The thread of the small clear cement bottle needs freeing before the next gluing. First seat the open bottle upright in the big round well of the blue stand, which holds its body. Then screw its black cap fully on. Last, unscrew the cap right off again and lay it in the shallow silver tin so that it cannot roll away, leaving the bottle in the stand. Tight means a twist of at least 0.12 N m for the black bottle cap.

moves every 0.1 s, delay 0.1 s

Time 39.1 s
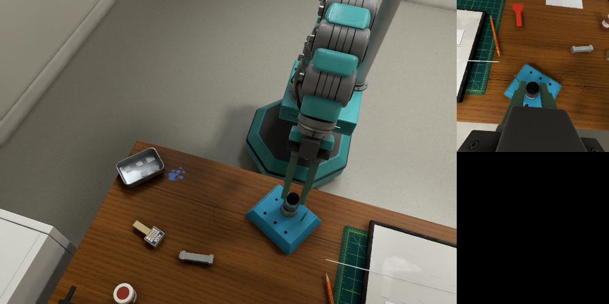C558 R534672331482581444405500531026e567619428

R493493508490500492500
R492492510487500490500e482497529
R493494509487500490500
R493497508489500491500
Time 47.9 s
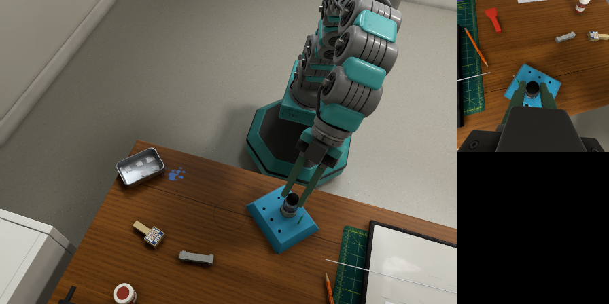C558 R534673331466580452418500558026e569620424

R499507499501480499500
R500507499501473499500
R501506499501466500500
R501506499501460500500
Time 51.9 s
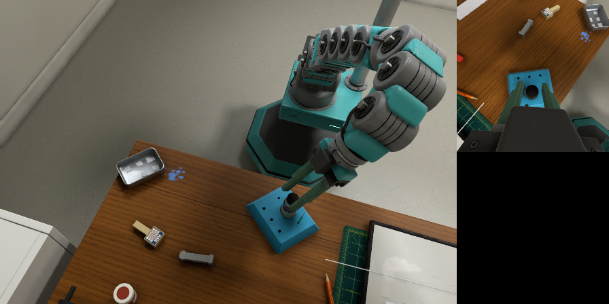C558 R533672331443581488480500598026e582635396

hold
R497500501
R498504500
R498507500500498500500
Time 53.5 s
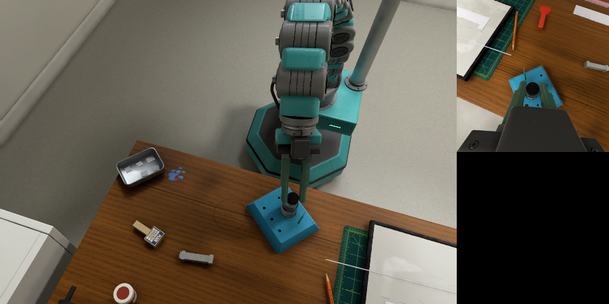C558 R535672330510580442401501484025e544626429

R502507500501465501500e483516470
R501507499501471502500e487513468
R500507499501475501500e486518466
R501507499500481501500e489519473
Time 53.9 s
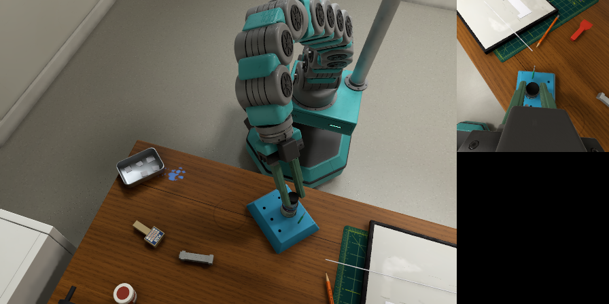C558 R535672331532581451416500446025e539631419

R501507499500488500500e491515481
R501506499500491500500e491511486
R501506498500491501500e488505490
R500504499500493501500e486498496
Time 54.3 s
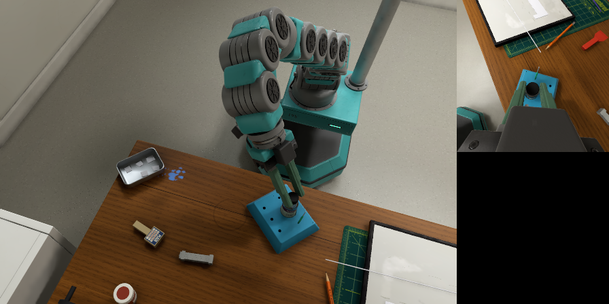C558 R536672331541581458428500431025e533638409

R499500500500496500500e488495502
R499499501500499500510e493495503
R500499501500500500509e497497503
Re499499501
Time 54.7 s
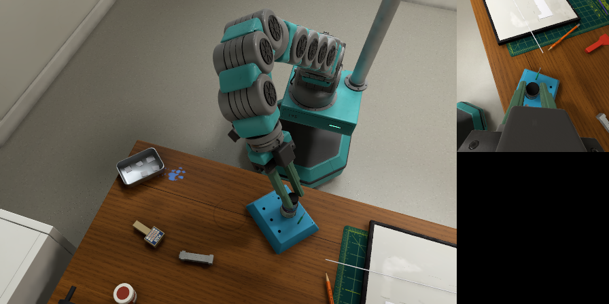C558 R536672331542581460430501428025e530637409

hold
hold
hold
hold
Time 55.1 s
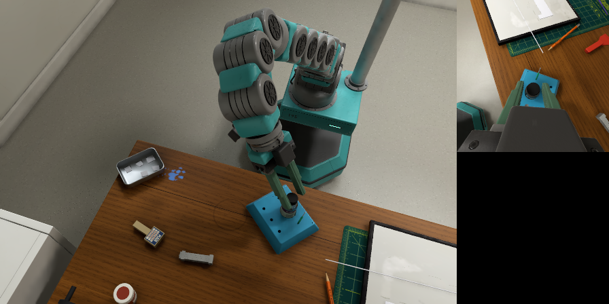C558 R535672331542581459430500428034e530637410

R500499501
hold
hold
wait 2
R498499500500509500500
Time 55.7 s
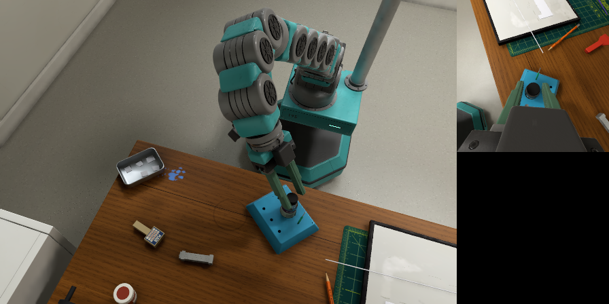C558 R535672331542581459430500428034e530637410

R497499500499518500500
R499497502499524500500
R499499501500529501500
R498500500500535501500e533481529
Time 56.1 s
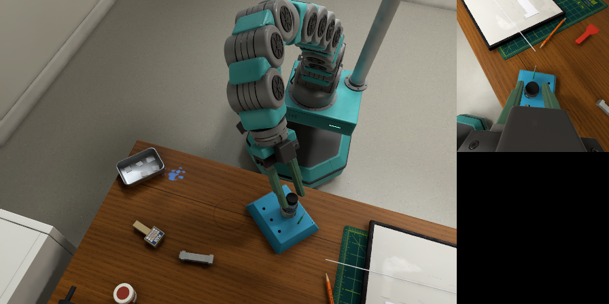C558 R535672330532581451416501446034e536628419

R498499500500543501500
R500499500500552501500
R498498502500553501500
R496499502499552501500
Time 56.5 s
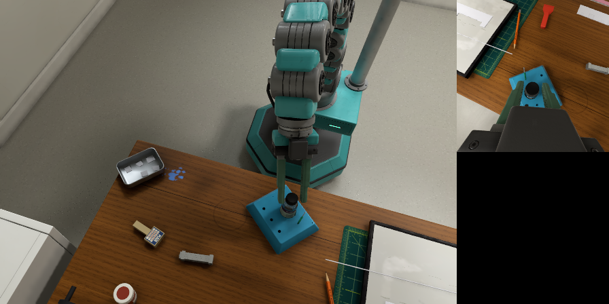C558 R534672330497582442400500505034e555620428

R497500501499550501500
R498500502500547500500
R499501502500541500500
R499499503500534500500e506519463
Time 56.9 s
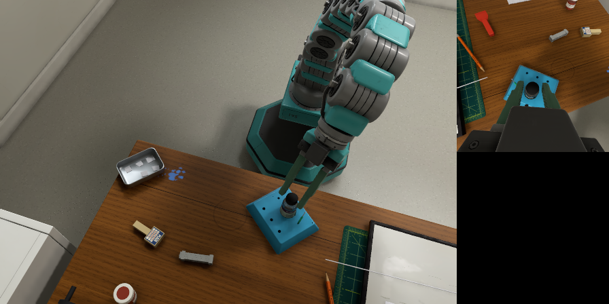C558 R533672330457581460431499573034e578624417

R498499502500528500500e500518462
R498500502500522500500
R498499503500517500500e501518472
R499498503500514499466e504515474
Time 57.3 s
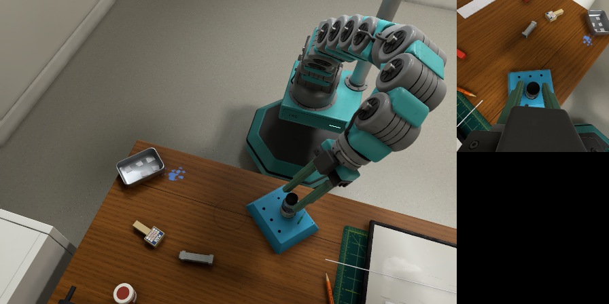C558 R533672331443581483471500596034e580634399

R500499502500510500500
hold
hold
hold
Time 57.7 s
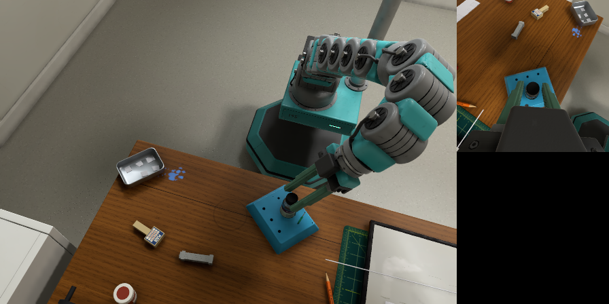C558 R533672331442581490482500598034e581637394

hold
hold
R499503501
R498507501
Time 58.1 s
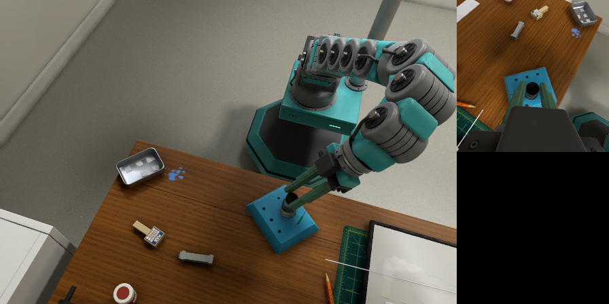C558 R533672331442581490482500598026e581637394

R498508500500495499500
R498508499501488499500
R498508499501479499500
R499508498501472499500
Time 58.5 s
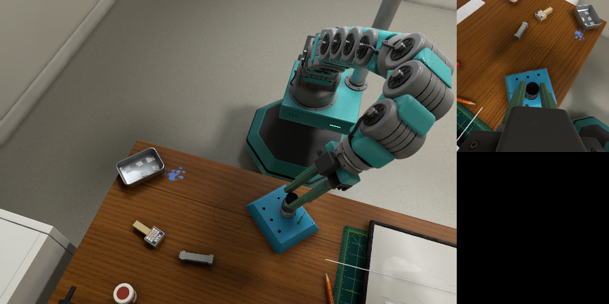C558 R533672331442580485474500597026e581633399

R500508499501465498500
R500508499501459498500
R501508499501455498500
R502508499502453499500
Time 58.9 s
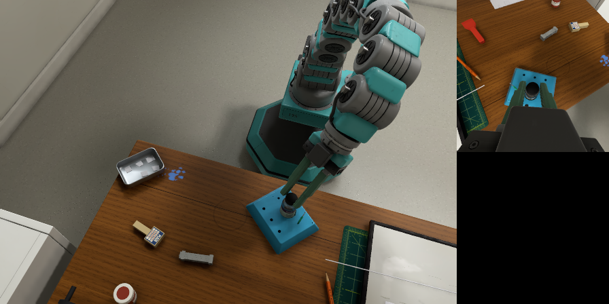C558 R533672330461580454425500566026e570620424

R502508498502453500500
R503508499502453500500
R503508499502454500500
R502509500502456500500
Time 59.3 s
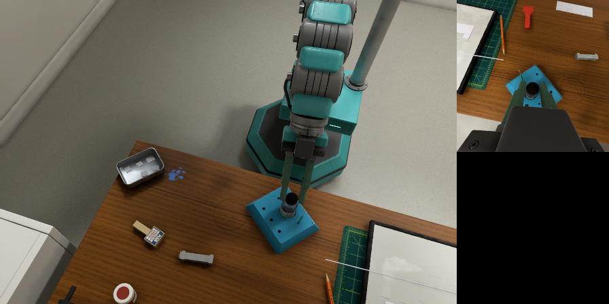C558 R534672330494580440400500510026e552621431

R502509500502461500500e473522471
R502508499501468500500e482520466
R501508499501472500500e482521463
R501508499501478501500e486520467
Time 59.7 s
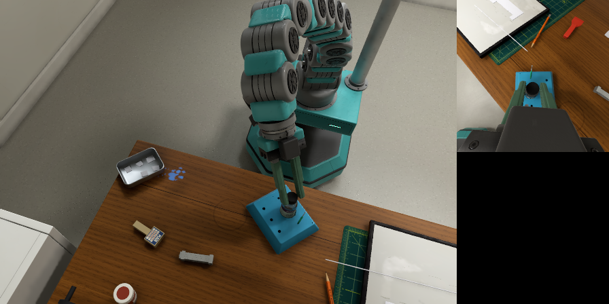C558 R535672331528580447411500454026e539630421

R501508499501485500500e488517477
R501508499501489500500e490514484
R501507499501490500500e487509489
R500505499501492501500e486504493
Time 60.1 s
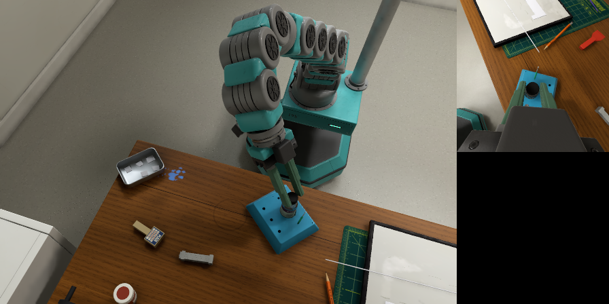C558 R535672331540580455426499433026e534637411

R499501500e488500499
R499500501501499500510e492498501
R500500501500500500508
hold
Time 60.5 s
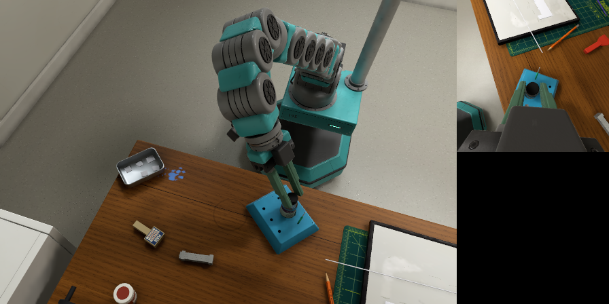C558 R535672331542581459431500428026e528637409

R500500501500500500500
hold
hold
hold
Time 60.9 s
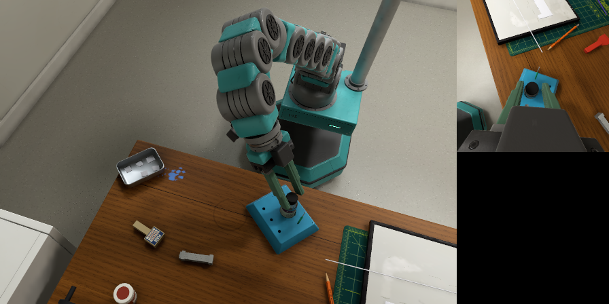C558 R535672331542581459430500428034e528637410

R500499501
hold
hold
R500499501500508500500
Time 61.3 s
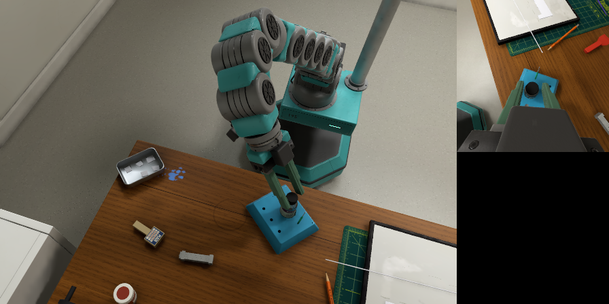C558 R535672331542581459431500428034e528637410

R500499501500517500500
R499498502500525501500
R498500501501530501500
R499499501501535501500e539478526
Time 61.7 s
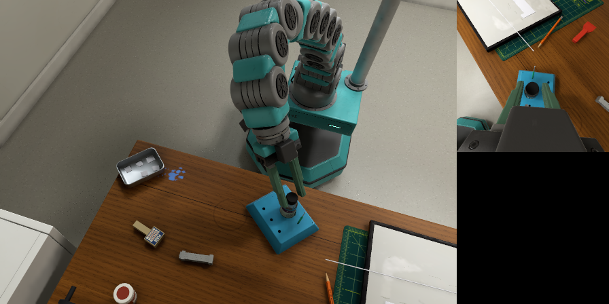C558 R535672331529581450413501450034e536628418

R498498500501543502500e549480521
R498498500502549501500
R498499501501550501500
R496499502501549501500
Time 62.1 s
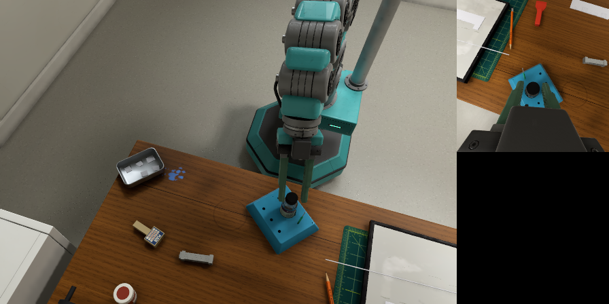C558 R534672330493583445401501514034e556620426

R498499503501548500500
R498501502501545499500
R499500502501538499500e511519465
R499499502500533499500e503517464
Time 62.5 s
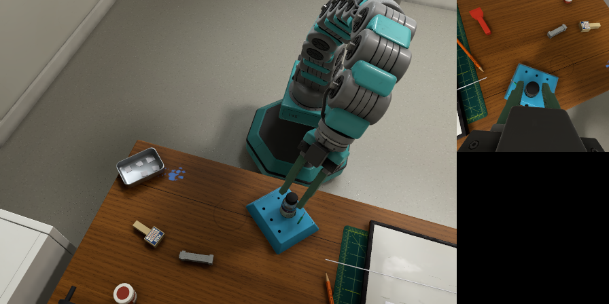C558 R533672331457584467438500578034e576626412

R499499502500528499500
R498499502500521499500e496520467
R498499502500516499466e499517471
R499499501500511499500e503512478
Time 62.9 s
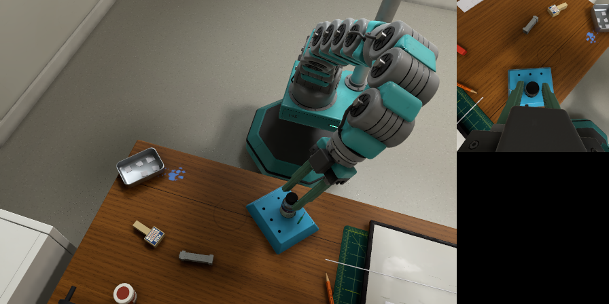C558 R533671331450585483468501595034e576633399

R499501501501505500500
hold
hold
R499499502
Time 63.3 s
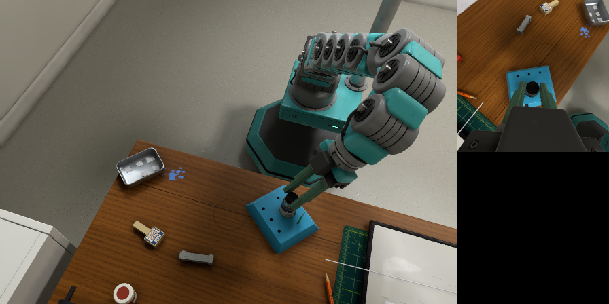C558 R533672331449585485472500596025e576635396

hold
hold
hold
hold
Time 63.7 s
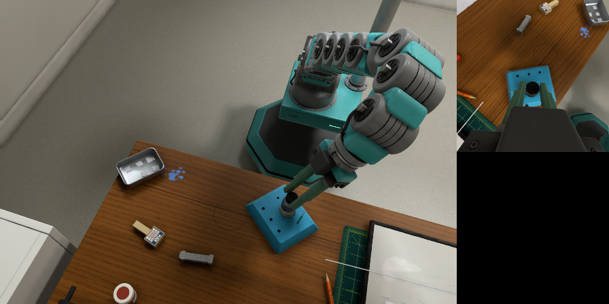C558 R533672331449585486472500596025e577635396

hold
hold
hold
R498503501
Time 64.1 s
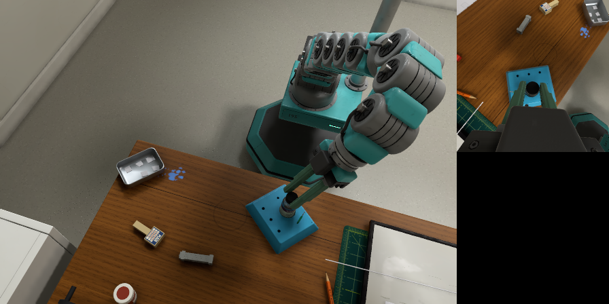C558 R533672331449585486472500596025e577635396

R497506501500499500500
R498506500500492500500
R498506499501483500500
R499506499501474499500
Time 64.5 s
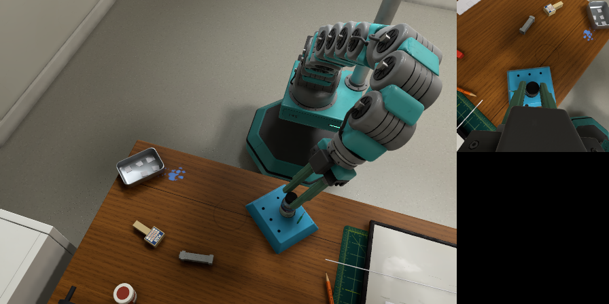C558 R533672331450584481464500593025e577632400

R499506499501467499500
R500506499501461499500
R500506499501456499500
R501506499501453500500
